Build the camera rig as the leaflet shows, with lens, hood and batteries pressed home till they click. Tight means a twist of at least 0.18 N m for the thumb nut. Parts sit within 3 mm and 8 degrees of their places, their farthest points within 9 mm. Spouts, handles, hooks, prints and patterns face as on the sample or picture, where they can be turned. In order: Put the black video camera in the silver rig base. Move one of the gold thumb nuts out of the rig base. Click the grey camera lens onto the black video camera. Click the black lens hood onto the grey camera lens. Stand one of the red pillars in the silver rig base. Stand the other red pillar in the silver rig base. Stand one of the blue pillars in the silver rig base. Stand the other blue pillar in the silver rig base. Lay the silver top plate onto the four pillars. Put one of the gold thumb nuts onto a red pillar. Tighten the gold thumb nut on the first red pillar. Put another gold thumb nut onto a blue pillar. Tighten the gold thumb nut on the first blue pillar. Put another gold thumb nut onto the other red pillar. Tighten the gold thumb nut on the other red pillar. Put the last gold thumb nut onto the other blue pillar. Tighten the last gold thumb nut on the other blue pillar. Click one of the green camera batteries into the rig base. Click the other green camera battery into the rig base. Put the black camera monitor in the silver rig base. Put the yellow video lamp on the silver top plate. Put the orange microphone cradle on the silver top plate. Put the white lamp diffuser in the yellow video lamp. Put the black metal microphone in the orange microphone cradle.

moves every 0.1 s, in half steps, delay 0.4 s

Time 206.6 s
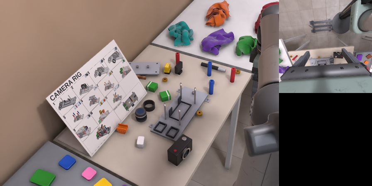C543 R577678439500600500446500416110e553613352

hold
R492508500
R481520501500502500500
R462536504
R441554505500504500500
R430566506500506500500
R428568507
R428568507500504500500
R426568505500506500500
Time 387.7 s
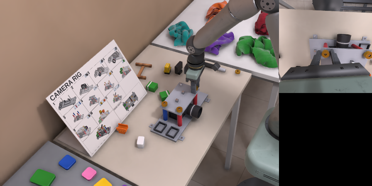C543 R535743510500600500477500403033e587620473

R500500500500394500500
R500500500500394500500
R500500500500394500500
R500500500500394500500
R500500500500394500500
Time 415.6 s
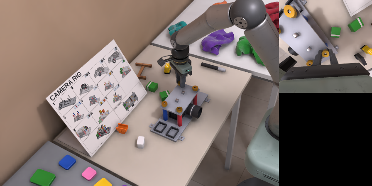C543 R520743520499600499476500597024e566628465

R501500502501574498510
R502500501501544498509
hold
hold
hold
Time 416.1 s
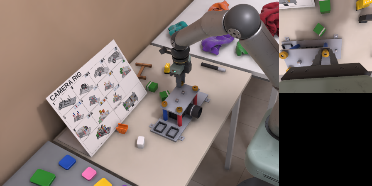C543 R520743520500600500562500579032e561632458

hold
R500500500500468500500
R500500500500434500500
R499500502500412500500
R500502500500400500500
R500500500500396500500
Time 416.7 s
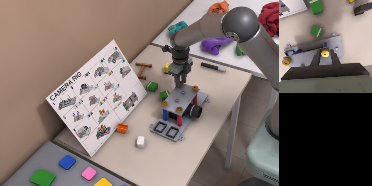C543 R520743520500600500559500581033e561631458

R500500500500394500500
R500500500498394499500
R500500500498394499500
R500500500500394500500
R500498500500394500500
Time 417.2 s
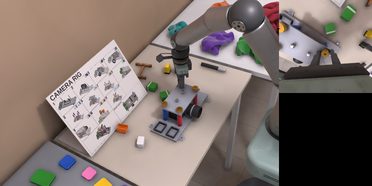C543 R520743520500600500470500595033e567628465

R500500500500394500500
R500500500500394500500
R500500500500394500500
R500500500500394500500
R500500500500394500500
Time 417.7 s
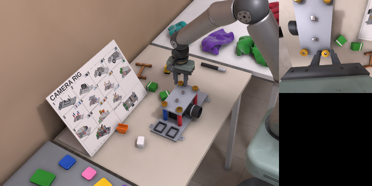C543 R520743520500600500403500524033e571626472

R500500500500394500500
R500500500500394500500
R500500500500394500500
R500500500500394500500
R500500500500394500500
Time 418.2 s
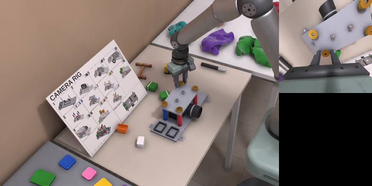C543 R520743520500600500429500430033e576626478

R500500500501394498500
R500500500501394498500
R500500500500394500500
R502500501500394500500
R500502500500394500500
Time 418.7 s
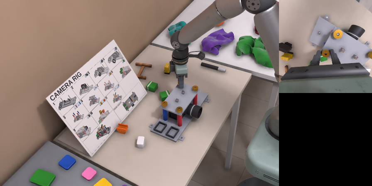C543 R520743520500600500522500403033e579626484

R500502500500394500500
R500500500500394500500
R500498500500394500500
R500500500500394500500
R500500500500398500500e511504520
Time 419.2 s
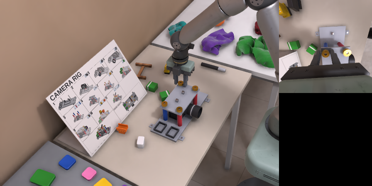C543 R520743520500600500595500468033e583626490

R500500500500408500500
R500500500500424500467
R500500500500458500500
R500500500500486500500
hold
